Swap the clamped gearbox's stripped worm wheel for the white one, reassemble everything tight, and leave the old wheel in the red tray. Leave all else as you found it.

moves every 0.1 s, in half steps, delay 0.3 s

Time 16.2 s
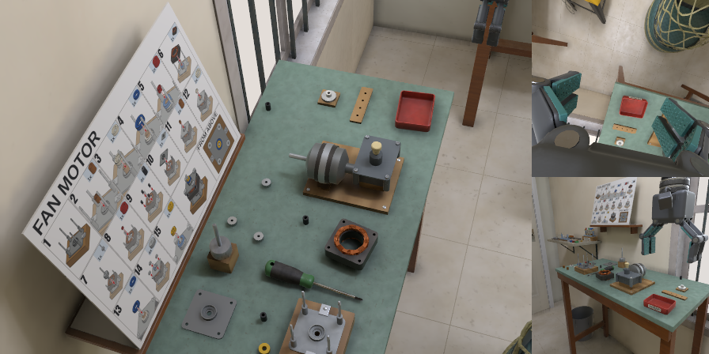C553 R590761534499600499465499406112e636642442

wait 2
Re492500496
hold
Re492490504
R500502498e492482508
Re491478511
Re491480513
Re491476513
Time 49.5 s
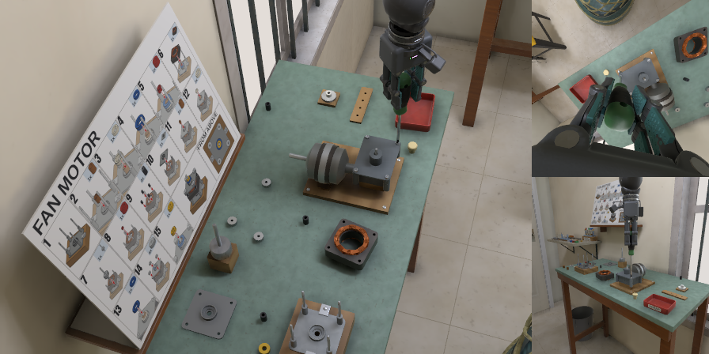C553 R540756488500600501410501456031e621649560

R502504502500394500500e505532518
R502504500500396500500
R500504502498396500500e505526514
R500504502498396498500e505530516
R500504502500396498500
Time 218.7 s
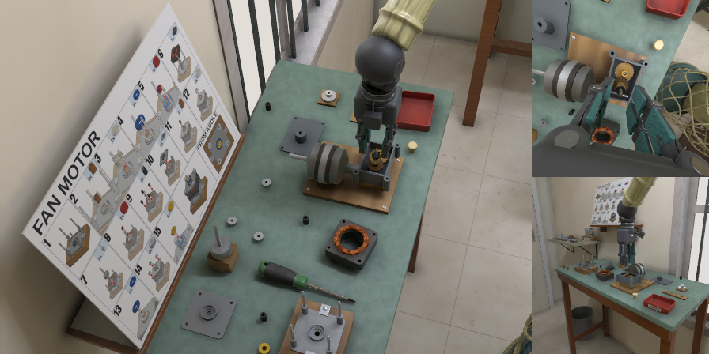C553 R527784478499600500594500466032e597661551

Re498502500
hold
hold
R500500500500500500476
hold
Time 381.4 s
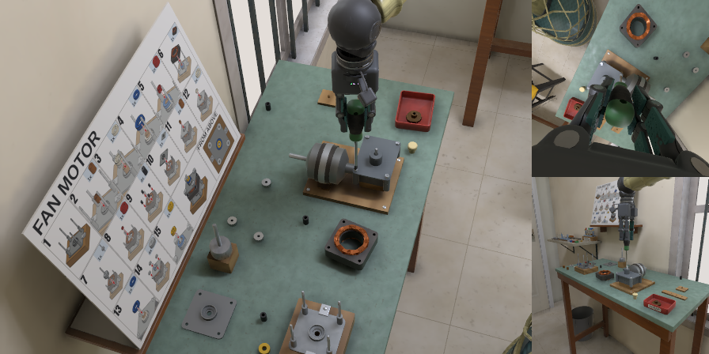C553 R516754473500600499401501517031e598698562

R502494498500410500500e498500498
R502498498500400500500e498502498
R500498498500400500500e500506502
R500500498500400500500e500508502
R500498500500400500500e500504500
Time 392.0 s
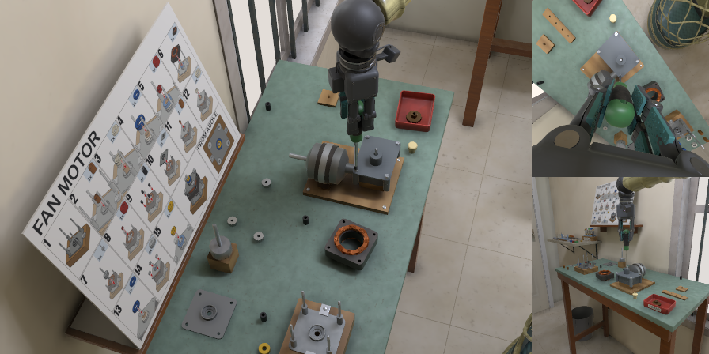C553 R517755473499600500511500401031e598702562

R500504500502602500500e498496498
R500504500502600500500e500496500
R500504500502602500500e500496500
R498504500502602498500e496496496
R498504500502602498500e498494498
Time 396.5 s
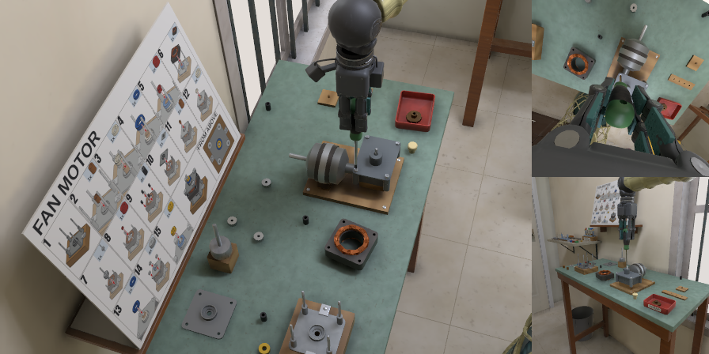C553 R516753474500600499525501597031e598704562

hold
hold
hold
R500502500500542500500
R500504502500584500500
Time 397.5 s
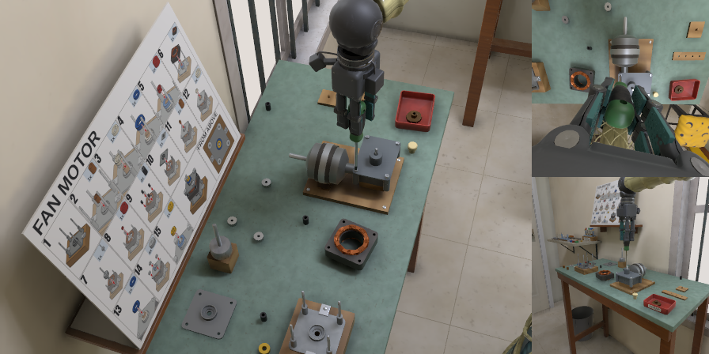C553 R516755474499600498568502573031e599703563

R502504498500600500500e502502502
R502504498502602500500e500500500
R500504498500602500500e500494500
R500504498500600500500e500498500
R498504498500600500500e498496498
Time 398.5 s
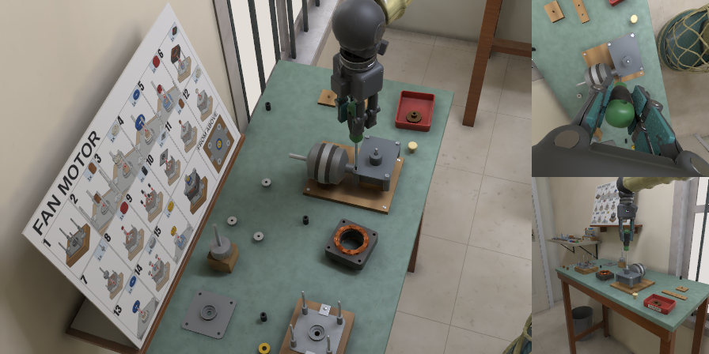C553 R517755473499600500547500412031e598704562

R498504500502600500500e498498498
R498504500502600500500e494496494
R500504500502602498500
R498504500500602498500e496492496
R500504500502602498500e496500496
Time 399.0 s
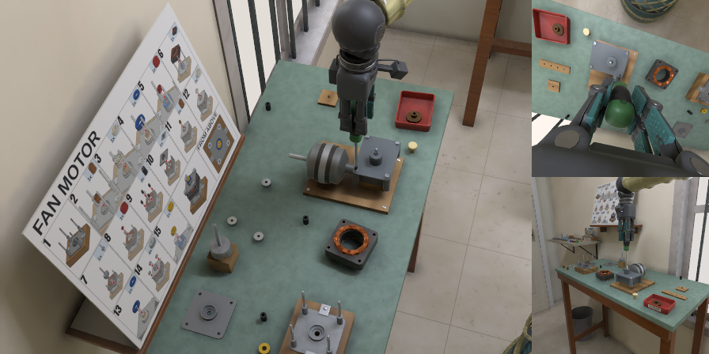C553 R516755473499600500456500410031e598702562

R500504498502600500500e498502500
R500504500502600500500
R500504500500598500500e502496502
R500498500500570500500
R498490498500528500500
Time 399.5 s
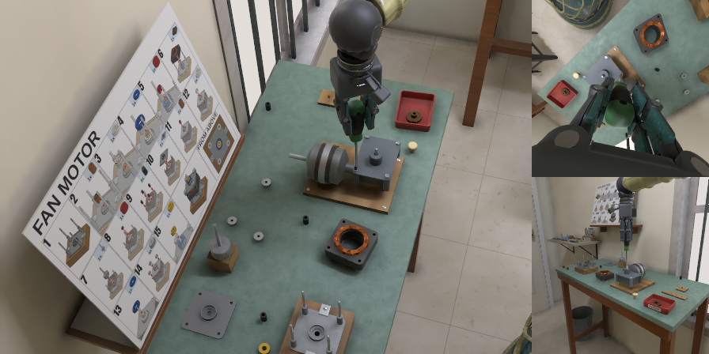C553 R516755473500600500401500485031e597701562

R500486498500476500500e500496500
R502488498500430500500e500502500
R502496498500406500500e498506498
R500498498500398500500e498506498
R500500500500398500500
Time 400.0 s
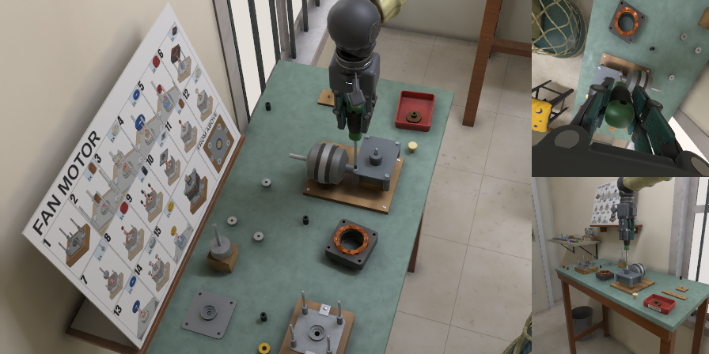C553 R516754473500600500403500526031e597700561

R502498500500400500500e500504500
R502498498500400500500e502510504
R502500498500400500500
R500500500500400500500e504504504
R502498500500398500500e506510506
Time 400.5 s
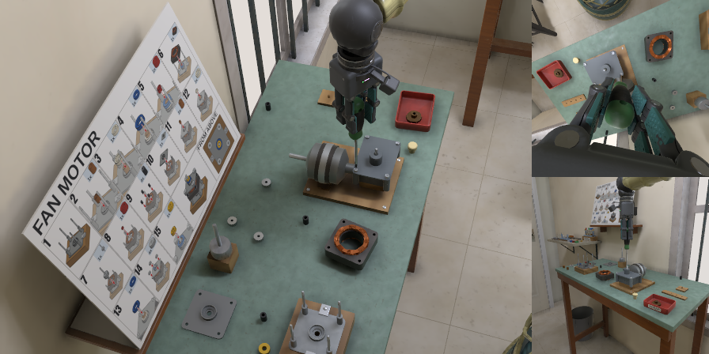C553 R516753473500600501421500439031e597701562

R502498502500400500500e504510504
R500498502500400500500
R500500500500400500500e502506502
R500500500500400500500
R500500500500398500500e504506504
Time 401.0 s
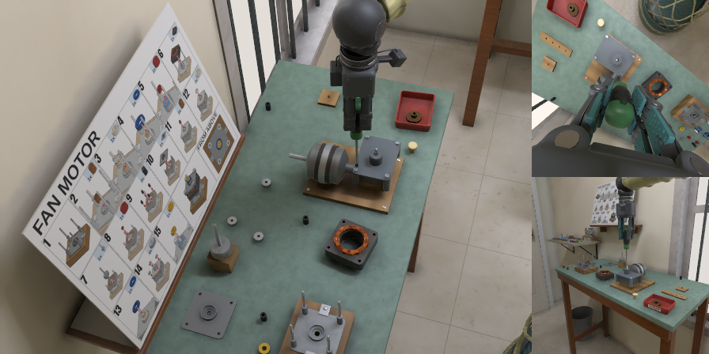C553 R517753474498600501504501400031e598703562

R498498500500398500500e500508500
R500500500500398500500
R498498500500400500500e500504500
R500498500500398500500
R500500500500398500500e498508498
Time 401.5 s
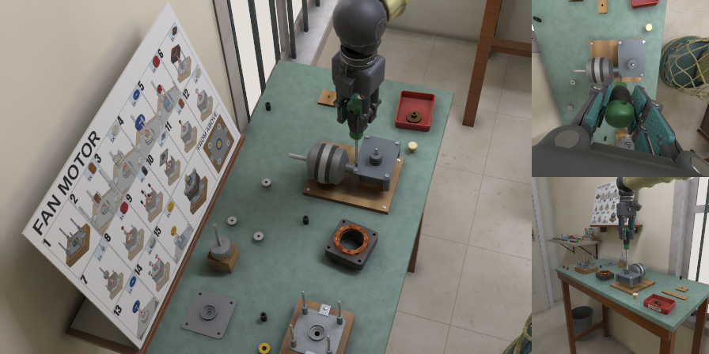C553 R517753474498600500584501445031e599704563

R498500500500400500500
R498500498500398500500e498510500
R498498498498398500500
R500502498500400500500e498506498
R502504498500400500500
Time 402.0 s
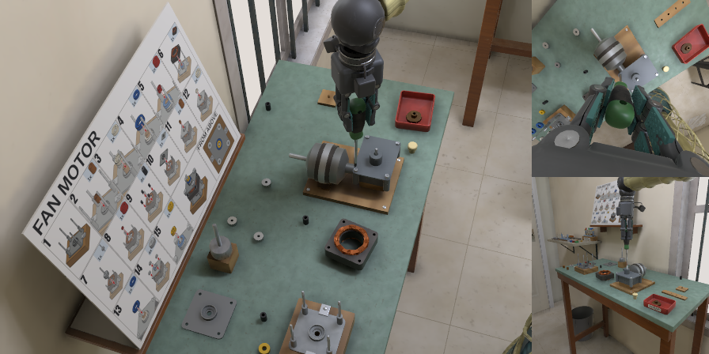C553 R516753474499600499593502536031e599705563

R500504498500418500500
R498506500500458500500e498508500
R502512498500488500500
hold
hold
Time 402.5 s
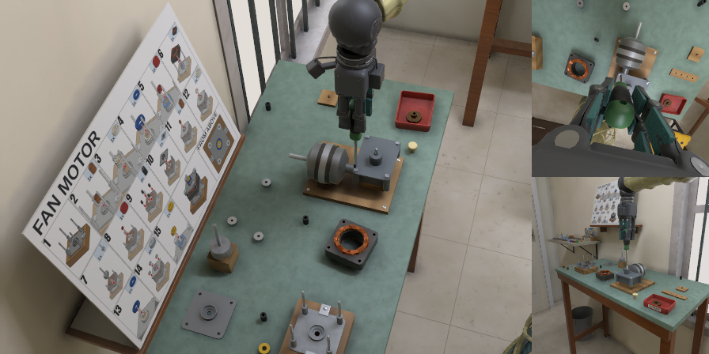C553 R516754474500600498530502596031e598705562

hold
R500500498
R500494498500502498500
R500492498
R500496498
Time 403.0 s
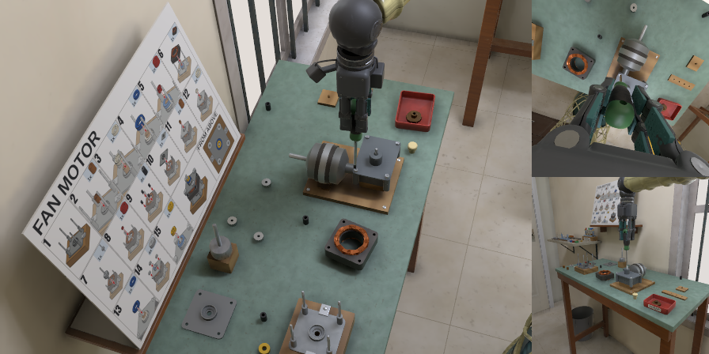C553 R516754474500600499524501597031e598707562

R500506498
R500512500
R500510500
R500504500500500500500
hold
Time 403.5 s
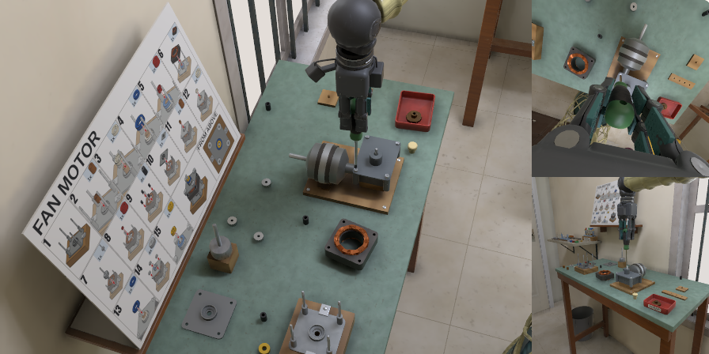C553 R516754474501600499525501597031e598706562

hold
R500502500500542500500e502508502
R500504502500584500500
R500504502500600500500e504502504
R502504500502602500500
R502504500502602500500e502500502
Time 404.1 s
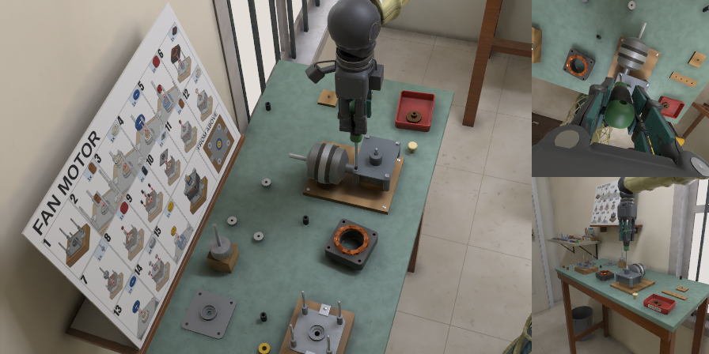C553 R516755474501600498536502593031e598707562

R500504500502602500500
R500504500500604500500e502502502
R502504500500604500500
R502504500502600500500e504498504
R500504498502600500500e498500498
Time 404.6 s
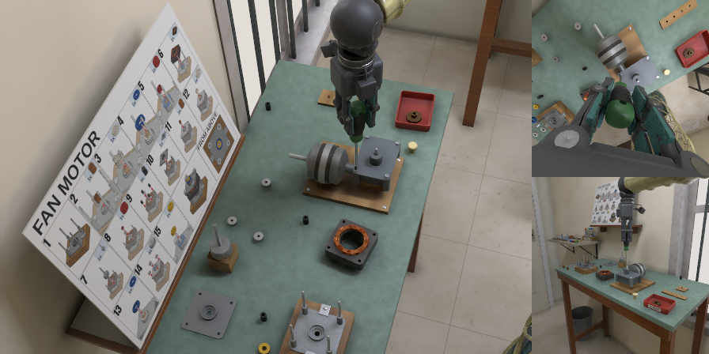C553 R516755474499600498597501526031e599706563

R500504498502602500500e496500496
R500504500502602500500e496496496
R500504500500602500500e500496500
R500504500502602500500e496496496
R500504498502602500500e496498498
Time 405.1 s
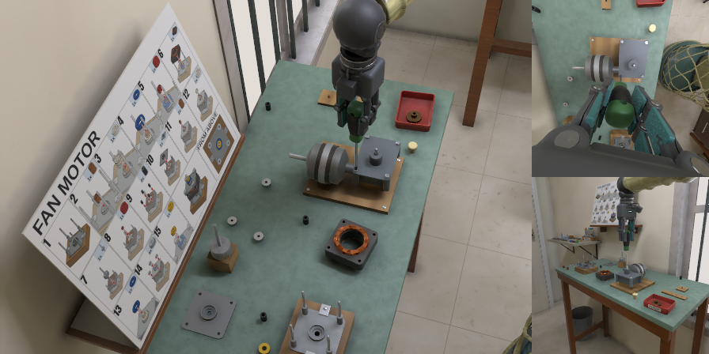C553 R517755474498600499577501436031e599705563

R500504498502602500500
R498504500502602500500e496492496
R500504500502602500500e494502494
R498504500502600500500e496504498
R498504500502600500500
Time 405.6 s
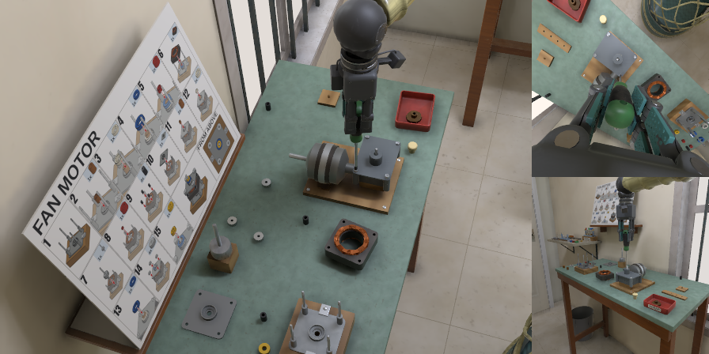C553 R517755473498600500492500400031e598704562

R500504498502600500500e496496496
R500504498502602500500e494502494
R498504500500600498500e496500496
R498504500500600498500e496496496
R500504498502600500500e498500500
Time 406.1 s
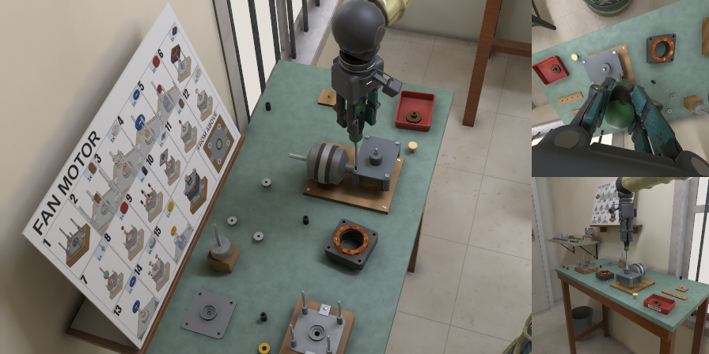C553 R517755473499600501414499449031e597703562

R500498498502570500500
R500490500500528500500
R500488500500476500500e500500500
R502488498500428500500
R502494498500404500500e502504502
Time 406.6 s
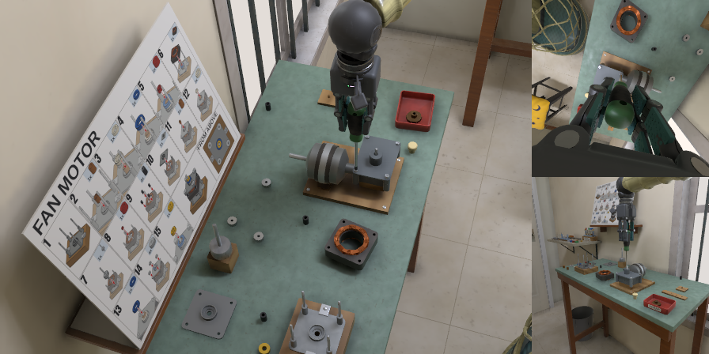C553 R516755473501600501405500532031e597702561

R500496498500398500500
R502500500500398500500e504506504
R502498500498398500500e506506506
R502500500500398500500e506506506
R500500500500398500500e502506502
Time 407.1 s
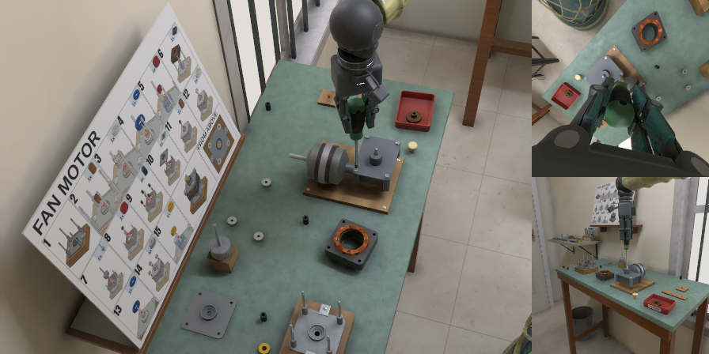C553 R516753473500600502404500471031e597702561

R500500500500398500500e504506504
R500498500500398500500e506504506
R502500500500398500500e504506504
R500498500500398500500e504504502
R500498502500398500500e504502504
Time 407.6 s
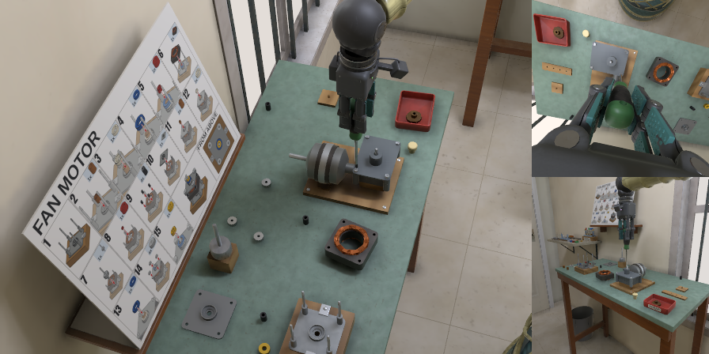C553 R517753473498600501469500405031e598703562

R500500500500398500500e504506502
R498496500500398500500e502498502
R500504500500396500500e502510502
R498500500500402500500
R502512500500436500500e502508502
